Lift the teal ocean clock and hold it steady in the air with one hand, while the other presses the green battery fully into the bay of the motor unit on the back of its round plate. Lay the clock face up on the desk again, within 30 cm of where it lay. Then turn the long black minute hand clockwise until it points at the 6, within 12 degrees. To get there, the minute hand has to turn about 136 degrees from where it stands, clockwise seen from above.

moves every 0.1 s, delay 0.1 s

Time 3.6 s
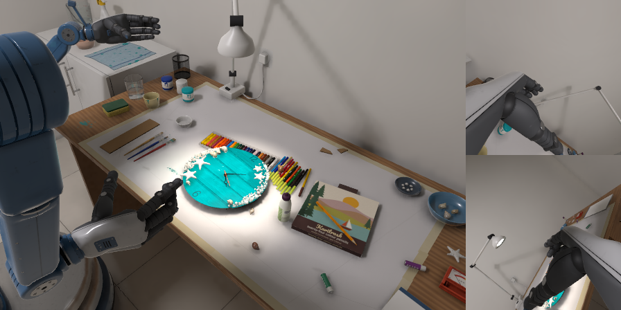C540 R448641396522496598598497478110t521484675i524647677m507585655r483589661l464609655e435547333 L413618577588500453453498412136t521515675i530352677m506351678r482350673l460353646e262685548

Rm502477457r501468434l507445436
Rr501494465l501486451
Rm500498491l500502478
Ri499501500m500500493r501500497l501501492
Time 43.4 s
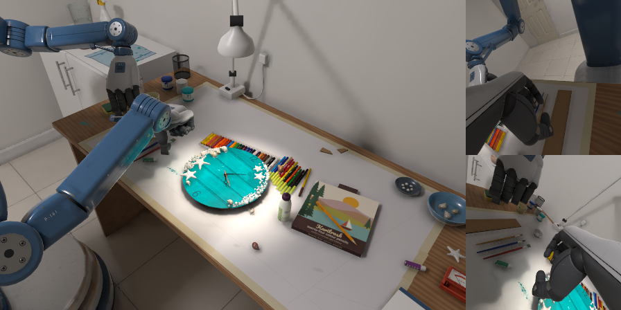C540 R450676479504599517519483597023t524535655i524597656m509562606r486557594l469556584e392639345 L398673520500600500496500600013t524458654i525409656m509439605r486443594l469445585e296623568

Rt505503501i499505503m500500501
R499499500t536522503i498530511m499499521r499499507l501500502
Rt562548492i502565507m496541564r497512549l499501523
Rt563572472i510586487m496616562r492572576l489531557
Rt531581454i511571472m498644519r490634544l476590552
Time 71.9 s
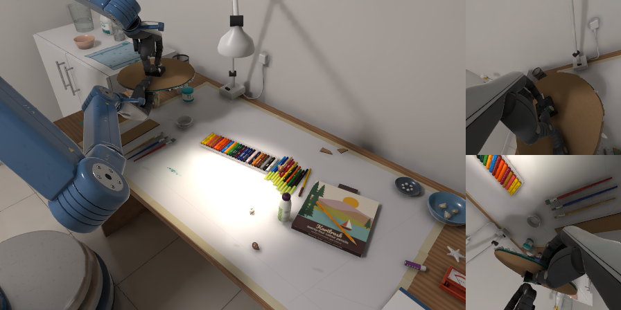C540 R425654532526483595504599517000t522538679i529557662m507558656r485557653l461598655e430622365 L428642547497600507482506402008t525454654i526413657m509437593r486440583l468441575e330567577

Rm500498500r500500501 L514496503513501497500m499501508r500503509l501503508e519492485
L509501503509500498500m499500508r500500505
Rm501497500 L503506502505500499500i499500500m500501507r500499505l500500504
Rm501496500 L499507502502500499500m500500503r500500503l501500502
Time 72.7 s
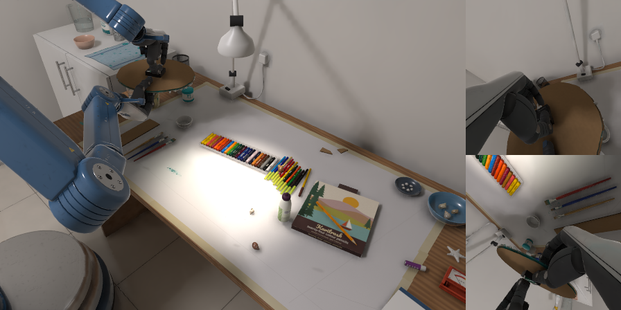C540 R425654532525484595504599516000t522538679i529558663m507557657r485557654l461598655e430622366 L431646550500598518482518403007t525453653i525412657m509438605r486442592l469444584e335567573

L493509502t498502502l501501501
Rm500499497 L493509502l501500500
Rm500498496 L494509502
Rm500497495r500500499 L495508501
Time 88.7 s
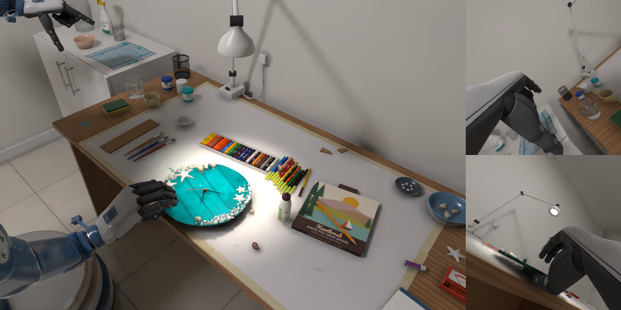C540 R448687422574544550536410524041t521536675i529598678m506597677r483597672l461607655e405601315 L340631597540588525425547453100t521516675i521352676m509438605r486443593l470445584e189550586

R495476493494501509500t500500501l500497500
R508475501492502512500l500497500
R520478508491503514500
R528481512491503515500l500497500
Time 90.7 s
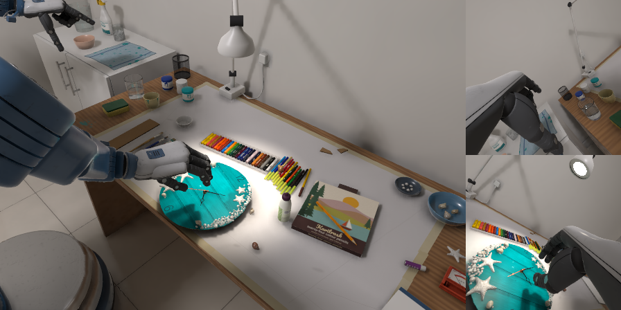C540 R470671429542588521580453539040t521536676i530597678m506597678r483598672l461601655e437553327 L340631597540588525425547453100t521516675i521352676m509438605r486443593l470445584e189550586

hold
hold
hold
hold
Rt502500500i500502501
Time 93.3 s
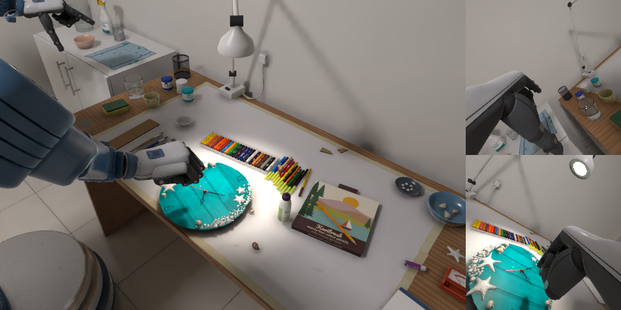C540 R470671430542588521579453539000t530563614i524571678m508561606r486557594l468555585e437553326 L340631597540588525425547453100t521516675i521352676m509438605r486443593l470445584e189550586

Ri501495498
Ri500498500
Ri500501501
Ri500501501
hold
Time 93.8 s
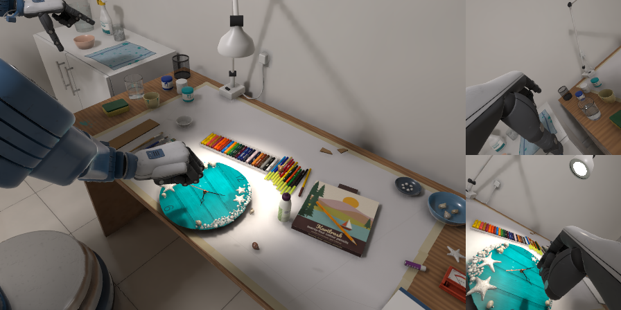C540 R470671430542588521579453539000t530563614i524568677m508562605r486557594l468555585e437553326 L340631597540588525425547453100t521516675i521352676m509438605r486443593l470445584e189550586

hold
hold
hold
hold
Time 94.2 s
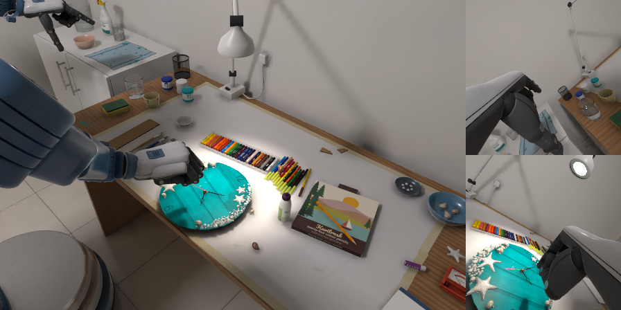C540 R470671430542588521579453539000t530563614i525568677m508562605r486557594l468555585e437553326 L340631597540588525425547453100t521516675i521352676m509438605r486443593l470445584e189550586

hold
hold
hold
hold
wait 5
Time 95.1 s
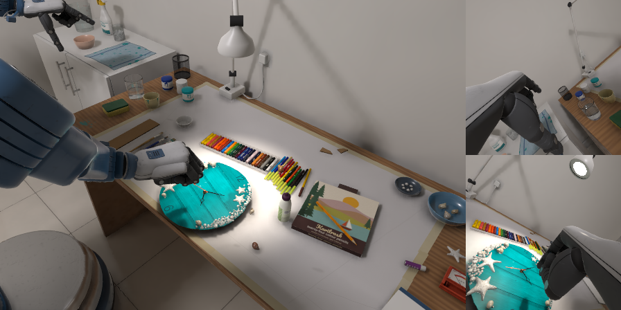C540 R470671430542588521579453539000t530563614i525568677m508562605r486557594l468555585e437553326 L340631597540588525425547453100t521516675i521352676m509438605r486443593l470445584e189550586

hold
hold
hold
hold
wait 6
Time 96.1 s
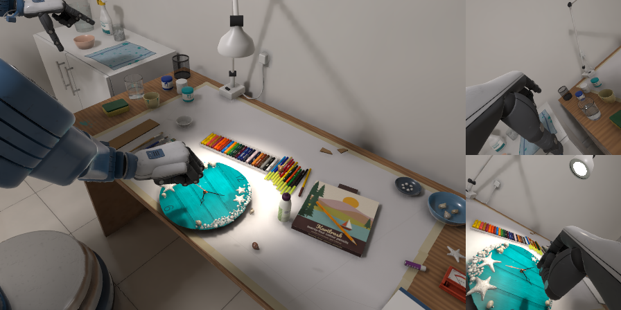C540 R470671430542588521579453539000t530563614i525568677m508562605r486557594l468555585e437553326 L340631597540588525425547453100t521516675i521352676m509438605r486443593l470445584e189550586

hold
hold
hold
hold
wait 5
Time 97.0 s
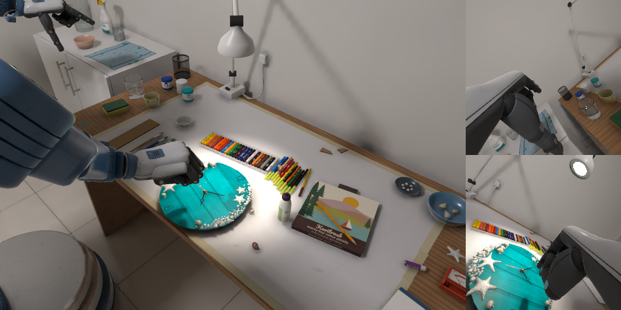C540 R470671430542588521579453539000t530563614i525568677m508562605r486557594l468555585e437553326 L340631597540588525425547453100t521516675i521352676m509438605r486443593l470445584e189550586

hold
hold
hold
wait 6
R517507509499500501500
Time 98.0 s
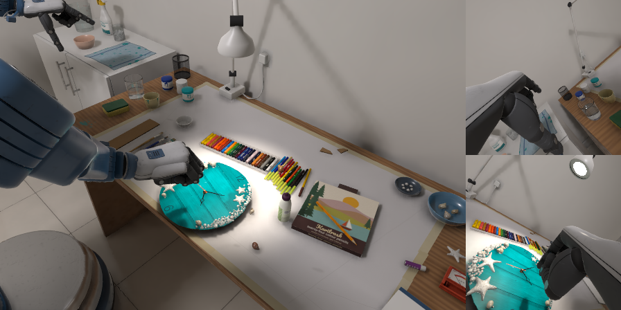C540 R470671430542588521579453539000t530563614i525568677m508562605r486557594l468555585e437553326 L340631597540588525425547453100t521516675i521352676m509438605r486443593l470445584e189550586

R535516518
R542520521500500502500
R538519519
R531519515500500501500
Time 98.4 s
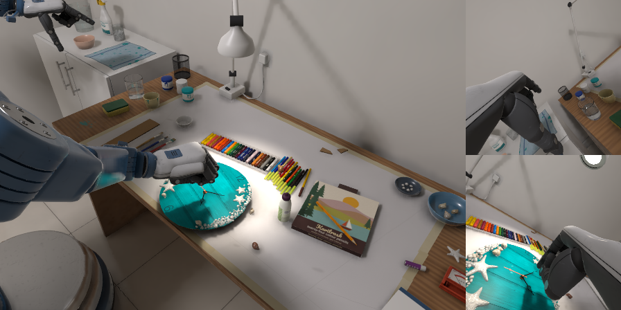C540 R486679437540590519581456539000t530563614i525568677m508562605r486557594l468555585e431571323 L340631597540588525425547453100t521516675i521352676m509438605r486443593l470445584e189550586

R523520510
R515518505e494528505
R508517501
R503514499
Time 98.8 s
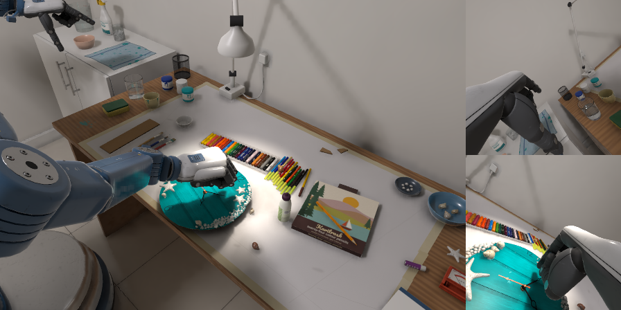C540 R494687440539590519581456539000t530563614i525568677m508562605r486557594l468555585e428583325 L340631597540588525425547453100t521516675i521352676m509438605r486443593l470445584e189550586

R499511496500500500500
R499505494
R499501491
R499499489
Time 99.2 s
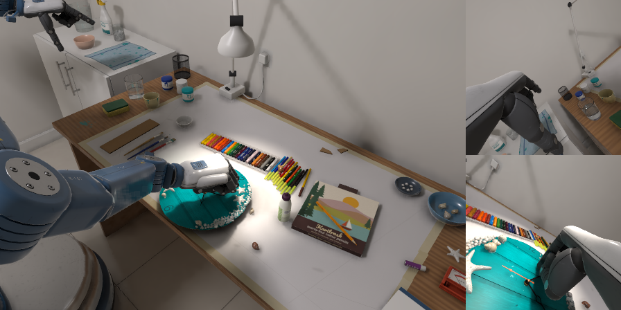C540 R494690439539590519581456540000t530563614i525568677m508562605r486557594l468555585e427584324 L340631597540588525425547453100t521516675i521352676m509438605r486443593l470445584e189550586

R498499487
R497499486
R495499485
R493499485
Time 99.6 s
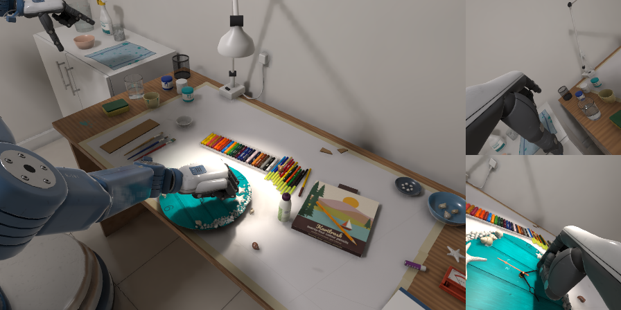C540 R493690433539590519581456540000t530563614i525568677m508562605r486557594l468555585e428578323 L340631597540588525425547453100t521516675i521352676m509438605r486443593l470445584e189550586

R492499485
R490499486
R489499486
R487499487
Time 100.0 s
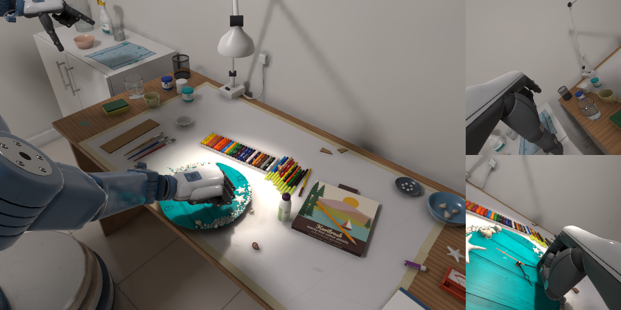C540 R490690427539590519581456540000t530563614i525568677m508562605r486557594l468555585e429572322 L340631597540588525425547453100t521516675i521352676m509438605r486443593l470445584e189550586

R485499489
R484499490
R483499492
R482499494
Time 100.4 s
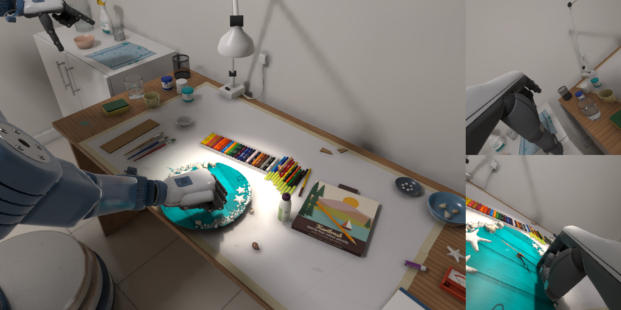C540 R484690423539590519581456540000t530563614i525568677m508562605r486557594l468555585e430568321 L340631597540588525425547453100t521516675i521352676m509438605r486443593l470445584e189550586

R481499497
R481499498
R481499500
R483499502
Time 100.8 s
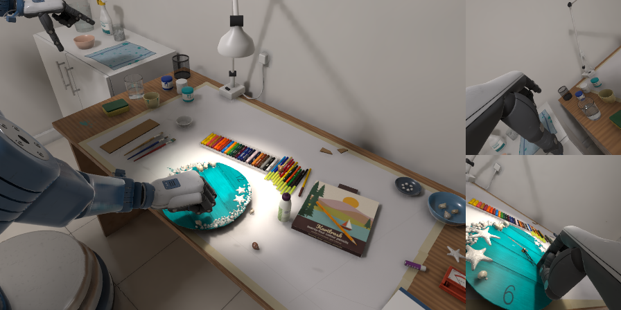C540 R476690422539590519581456540000t530563614i525568677m508562605r486557594l468555585e430567321 L340631597540588525425547453100t521516675i521352676m509438605r486443593l470445584e189550586

R483500503
R485499505
R486499506
R487499507
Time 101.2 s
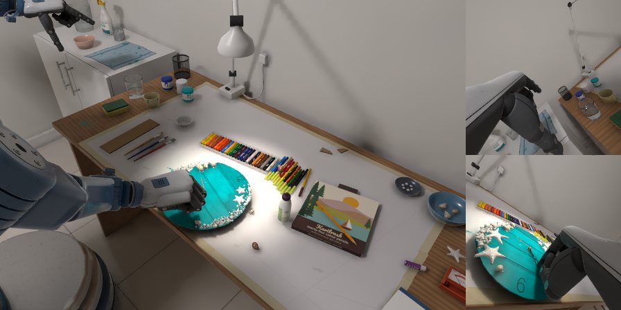C540 R470690424539590519581456540000t530563614i525568677m508562605r486557594l468555585e428571320 L340631597540588525425547453100t521516675i521352676m509438605r486443593l470445584e189550586

R489499507
R491499507
R492499506
R495499504
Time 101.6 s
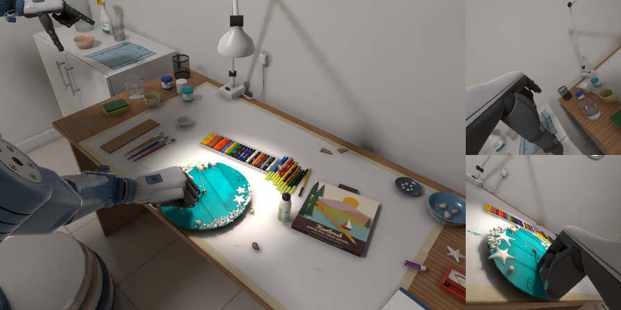C540 R465690427539590519581456539000t530563614i525568677m508562605r486557594l468555585e425575319 L340631597540588525425547453100t521516675i521352676m509438605r486443593l470445584e189550586

hold
R500495499
R501490497
R501481495
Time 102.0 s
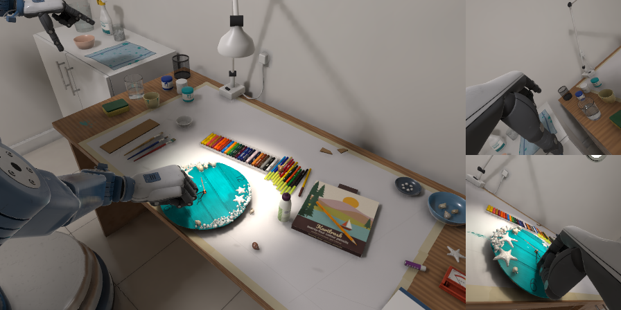C540 R465688427539590519581456540000t530563614i525568677m508562605r486557594l468555585e427573320 L340631597540588525425547453100t521516675i521352676m509438605r486443593l470445584e189550586

R500473492
R497467487
R495466483
R493466477e525439527 Le501500502
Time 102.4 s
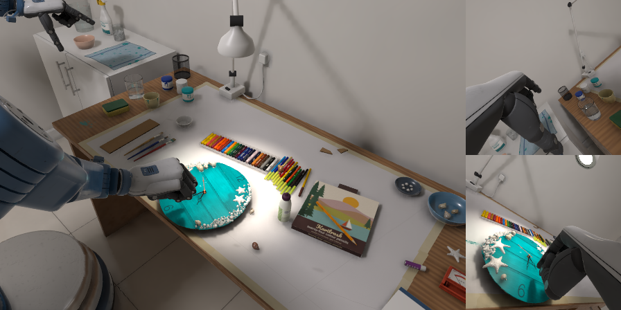C540 R464676422539590520581456539000t530563614i525568677m508562605r486557594l468555585e438551327 L340631597540588525425547453100t521516675i521352676m509438605r486443593l470445584e189550586

R492465472e519440529
R492464468499501499500e516439530
R491467469e512447531
R494479481
